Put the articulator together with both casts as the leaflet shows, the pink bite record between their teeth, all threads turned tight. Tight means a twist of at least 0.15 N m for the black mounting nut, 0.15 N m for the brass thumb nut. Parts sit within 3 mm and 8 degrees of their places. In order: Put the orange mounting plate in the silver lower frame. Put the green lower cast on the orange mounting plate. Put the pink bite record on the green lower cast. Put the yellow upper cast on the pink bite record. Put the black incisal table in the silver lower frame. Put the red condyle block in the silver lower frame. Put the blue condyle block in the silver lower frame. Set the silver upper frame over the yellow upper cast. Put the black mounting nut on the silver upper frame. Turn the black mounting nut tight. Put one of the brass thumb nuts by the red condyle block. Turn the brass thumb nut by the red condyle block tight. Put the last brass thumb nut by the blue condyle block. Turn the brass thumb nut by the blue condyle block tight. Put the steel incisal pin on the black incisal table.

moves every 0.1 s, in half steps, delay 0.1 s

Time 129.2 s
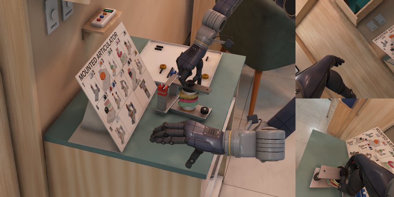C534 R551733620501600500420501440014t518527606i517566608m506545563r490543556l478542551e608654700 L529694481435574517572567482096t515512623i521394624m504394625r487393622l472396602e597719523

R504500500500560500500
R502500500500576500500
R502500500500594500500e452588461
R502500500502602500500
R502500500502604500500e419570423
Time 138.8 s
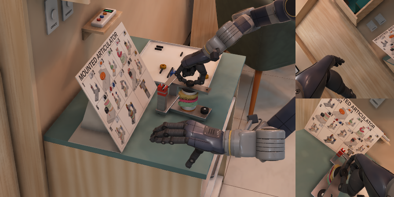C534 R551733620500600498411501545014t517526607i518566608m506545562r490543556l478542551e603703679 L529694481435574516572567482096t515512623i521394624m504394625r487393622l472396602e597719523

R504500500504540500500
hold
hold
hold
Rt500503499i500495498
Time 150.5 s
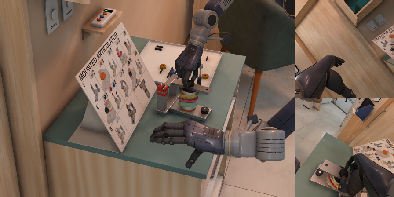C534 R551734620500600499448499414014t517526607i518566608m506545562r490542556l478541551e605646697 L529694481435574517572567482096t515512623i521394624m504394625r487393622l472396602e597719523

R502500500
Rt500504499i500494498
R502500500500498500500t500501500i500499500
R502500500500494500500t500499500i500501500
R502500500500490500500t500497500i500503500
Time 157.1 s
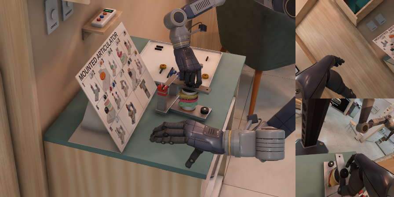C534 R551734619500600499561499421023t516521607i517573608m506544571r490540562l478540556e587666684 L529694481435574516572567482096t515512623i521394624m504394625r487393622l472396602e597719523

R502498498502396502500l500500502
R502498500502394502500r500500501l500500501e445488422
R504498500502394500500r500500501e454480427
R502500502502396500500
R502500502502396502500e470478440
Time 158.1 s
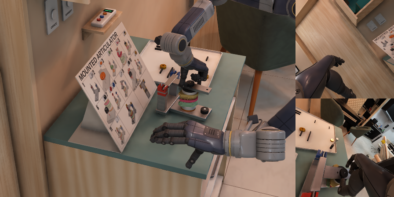C534 R551734619500600500575500566023t516521607i517573608m506543574r490540566l479539559e570659659 L529694481435574517572567482096t515512623i521394624m504394625r487393622l472396602e598719523

hold
R502498500t500501500i500499500
Rt501505500i501495500
hold
R502500500500502502500i500495500
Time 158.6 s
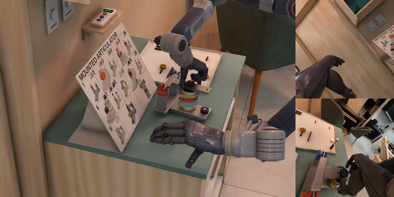C534 R551734619500600500575500566017t517524607i518569608m506543574r490540566l479539559e570659659 L529694481435574517572567482096t515512623i521394624m504394625r487393622l472396602e598719523

Rt500502500i500495500
R502500502500502500500i500497500e498496498
Rt499499499i500498499e498494494
R502500500500502500500t500502499i501496498m500500498r500500498l500500498
Rt500506498i501494497m500500497r500500497
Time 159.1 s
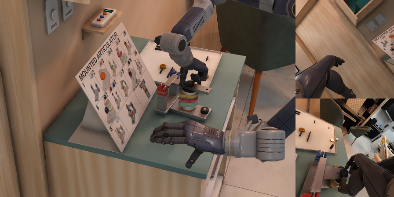C534 R551734619500600500576500564015t517525606i517566608m506543574r490540566l479539559e570658659 L529694481435574517572567482096t515512623i521394624m504394625r487393622l472396602e597719523

R502498500500502500500t501506498i501494497m500500497l501500497
R502498500500504500500t501508498i501492497m500500497r500500497
R502500500500530500500m500500497r500500497l501501498
R502500500498570500500m500500497l501501498e509520523
R500500502498598500500m500500497r500500497l500500498
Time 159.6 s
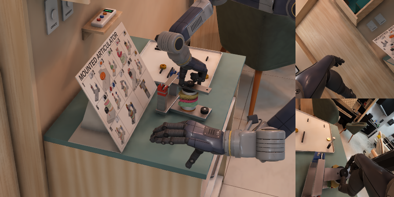C534 R551734619500600500591500542014t517526607i517566608m506544569r490540561l479540555e571660661 L529694481435574517572567482096t515512623i521394624m504394625r487393622l472396602e597719523

R500500502500606500500m500500497l500500498e525526550
R502500502500606500500e534518560
R502500502500606500500t501507497m500500497r500501498l500501498
R500500502500604500500e554514573
R500500502498604500500e560506574
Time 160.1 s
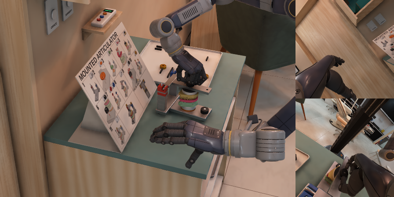C534 R551734619500600500585500447014t517526607i517566608m507544564r490541558l479541552e581665678 L529694481435574517572567482096t515512623i521394624m504394625r487393622l472396602e598719523

R502500502500606502500m500501498r500501499l500501499
R502500502500606502500e576500571
R502500502498606502500
R502500502500606502500r499501499e573476553
R502500502500598500500e556454537
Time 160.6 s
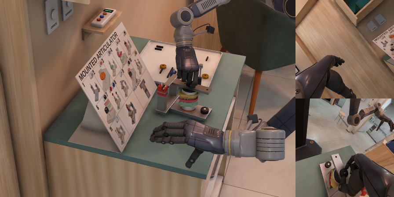C534 R551734619500600501501501400014t517526607i517566608m507545562r490542557l478542552e601663696 L529694481435574516572567482096t515512623i521394624m504394625r487393622l472396602e597719523

R502500502500586502500
R502500500500576502500e506406496
R504500500498548502500
R504500500498518502500
R502500500500504500500
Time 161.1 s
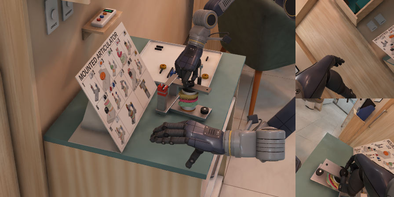C534 R551734620500600499449499414014t517526606i517566608m507545562r490542556l478542551e605646697 L529694481435574517572567482096t515512623i521394624m504394625r487393622l472396602e597719523

hold
hold
R502500500500498500500t501505498i501493498r500501499
R502500500500496500500t500502499i500497499
R502500500500492500500t500499500i500501500r500499500
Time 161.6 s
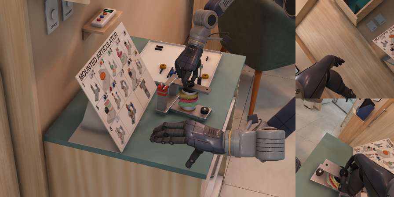C534 R551734620500600500450500414014t517526607i517566608m507545562r490543556l478542551e605647697 L529694481435574516572567482096t515512623i521394624m504394625r487393622l472396602e597719523

R502500500500482500500t500498500i500502500r500499500
R502500500500454500500t499496500i499503500e500562506
R502500498500424500500t499495500i499504500
R502500496500406500500i499505500m500499505r500499504l500500502e459568477
R502500498500400500500t500498500i500503500m500499506l500500503e436538458
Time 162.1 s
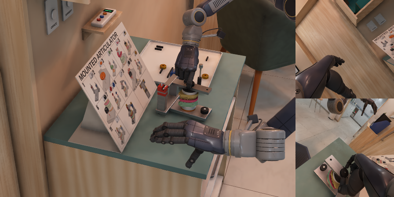C534 R551734620500600500499500400022t516521607i517572608m507544563r490541557l478542552e602662696 L529694481435574516572567482096t515512623i521394624m504394625r487393622l472396602e597719522

R504498498500396500500m500500506r500499507l500499503
R504498496500394500500m500500506l501498506e420514433
R502498496500394500500m500500506r500500504l501497504
R502500498502396502500r500500502l501499503e427492421
R504500500502396502500r500500502l500500502
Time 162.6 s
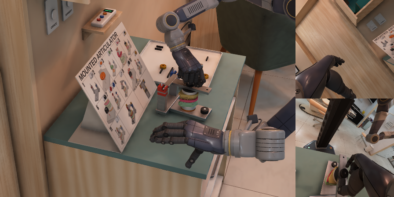C534 R551734619500600499583500444023t517521606i517573608m507544573r490540564l479539558e583665680 L529694481435574516572567482096t515512623i521394624m504394625r487393622l472396602e597719523

R502498500502394500500e443484418
R502498500502396500500l500500501
R502498500502396502500e464482436
R502500500502396502500e471476444
R502498502502396502500
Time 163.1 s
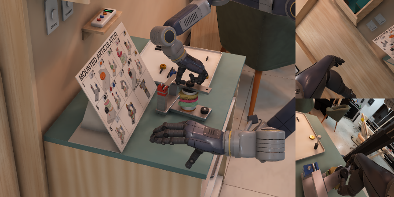C534 R551734619500600499593500538023t517521606i517573608m506544574r490540566l478539560e572660662 L529694481435574517572567482096t515512623i521394624m504394625r487393622l472396602e597720522

R502498502502426500500
R504500500502470500500
R502500500500494500500
hold
hold
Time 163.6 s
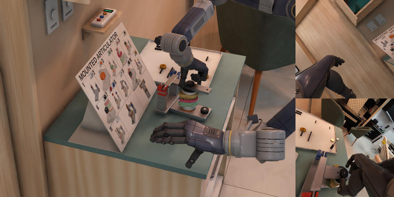C534 R551734619500600500575500566023t517521606i517573608m506544574r490540566l478539560e570658659 L529694481435574516572567482096t515512623i521394624m504394625r487393622l472396602e597720522

R502500500500502500500t500502500i500498500
Rt500505500i500494500e498494496
R504498502500502500500
Ri501494500
R502500500500502500500i501494500
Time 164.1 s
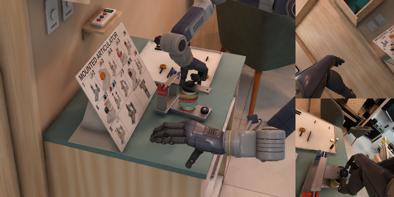C534 R552734619500600500576500565015t517525607i517567608m506544574r490540566l478539560e570657659 L529694481435574517572567482096t515512623i521394624m504394625r487393622l472396602e598719523

Rt500497500i501497500
R502500500500502502500t500500499i500497498
R502500502500502502500t501504498i501495497m500500497r500500497l501500497
R502500502500502500500t501507498i501493496
R502498500500510500500m500500497r500500497
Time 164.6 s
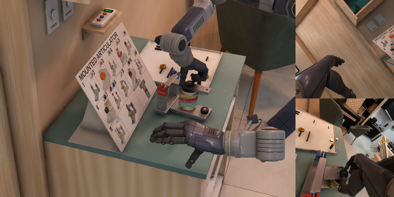C534 R551734619500600500577500564014t517525606i518565608m507544572r490540564l479539557e570658659 L529694481435574517572567482096t515512623i521394624m504394625r487393622l472396602e597719523

R502498500500548500500t500507498i501491496m500500497r500500497l501500498
R500500500500588500500m500500497l501500498e512522529
R500500502498606500500m500500497r500500497l500500498
R500500502498610500500m500500497r500500497l500500498e531522558
R500500502500610500500
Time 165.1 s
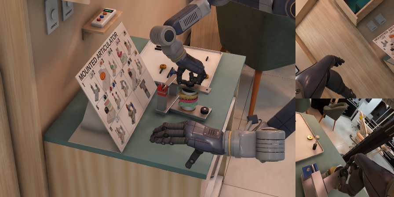C534 R551734619500600500600500494014t517526607i517566608m507544567r490540560l479539554e575663669 L529694481435574516572567482096t515512623i521394624m504394625r487393622l472396602e597719523

R502500502500610500500m500500497r500501497l500501498e551514575
R502500502498610500500e561508580
R502500502498602500500
R502500502498564500500m500501498r500501499l500501499
R502500502500524500500
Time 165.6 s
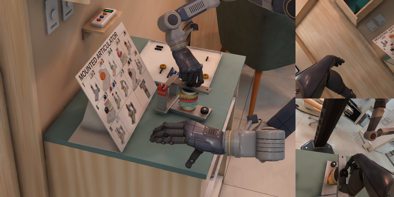C534 R551734619500600500558500418014t516526607i517566608m507544564r490541557l478541552e589666686 L529694481435574516572567482096t515512623i521394624m504394625r487393622l472396602e597719522

hold
Ri502490496r499501499l500501499
Rt501505498i502493497r500501499
R502500502498498502500t500502499i500497499
R502500500500496502500t500499500i500501500r500499501l500499501
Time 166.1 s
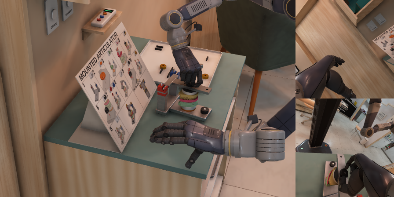C534 R551734619500600500557500418014t517526607i518566608m507545563r490542556l478542551e589666687 L529694481435574517572567482096t515512623i521394624m504394625r487393622l472396602e597719522

R502500500500492500500t499497500i499502500r500499501
R502500500500482500500t499496501i499503500e487496487
R504500500500452500500t499495500i499504500
R504500498500420500500t500497500i499506499m500499505r500499502l501500502e448492441
R502500496500404500500i500504499m500498507r500499506l501497503
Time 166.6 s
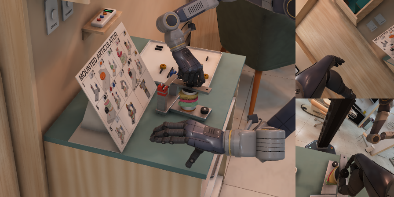C534 R551734619500600500582500443022t516521607i517571608m507544564r490541557l478541552e583665680 L529694481435574516572567482096t515512623i521394624m504394625r487393622l472396602e597719523

R502498498502408500500i500502499m500499509l501499505e450488431
R504498500502444500500t501500500
R502498500500480500500m500501504r500500502l500500503
Rr500500502l500500502
Rr500500502l500500502
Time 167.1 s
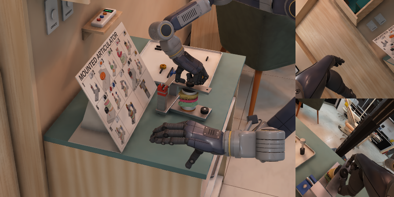C534 R551734619500600499599500484023t516521607i517573607m507544573r490540564l478539558e576663671 L529694481435574516572567482096t515512623i521394624m504394625r487393622l472396602e597719523

Rt500504499i500496500r500500502
R502500500502502500500t501505499i501495500
Rt501505500m500500501
R502498502500502500500i501495500
Ri500495500
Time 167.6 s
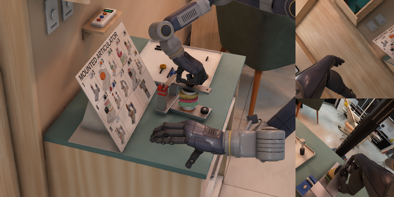C534 R551734619500600500598500483015t517526607i518568608m507544574r490540566l478540559e576663671 L529694481435574517572567482096t515512623i521394624m504394625r487393622l472396602e597719523

R502498500500502500500t500496500i500498500
R502500500t500504497i501494497m500500498r500500499
R502500500500502500500t501513495i503488494m500500497r500500497l501500498
Rt501519492i503483490m500500497
R502498500500502500500i503483491m500500497r500500497l501500497
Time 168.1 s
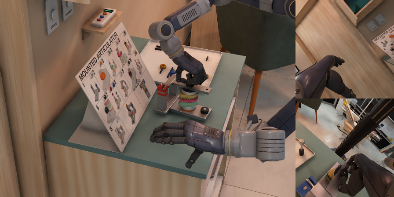C534 R551734619500600500598500481014t517526606i518566607m507544572r490540563l479540558e576663671 L529694481435574517572567482096t515512623i521394624m504394625r487393622l472396602e597719523

R502500500500502500500t502520492i504481490m500500497r500500497
R502500500500502500500m500500497l500500498
R502500500500510500500m500500497r500500497l500500498
R502500500500548502500t503520491m500500497l500500498e520504531
R502502502498584502500m500500497r500501497l500501498
